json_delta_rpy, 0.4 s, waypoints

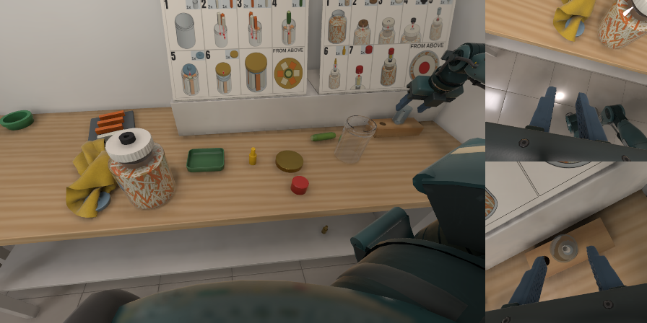R 350 -809 109, 37 -30 -88, -65 -76 -1, 55. L 368 205 225, 40 -16 -90, -40 -92 -1, 28. Camera 99 -41 474, 61 -36 -71, -51 -86 0

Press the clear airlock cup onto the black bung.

{"right": {"position": {"x": 12.6, "y": -11.1, "z": -32.8}}, "left": {"position": {"x": 0.1, "y": 0.0, "z": -0.1}}}
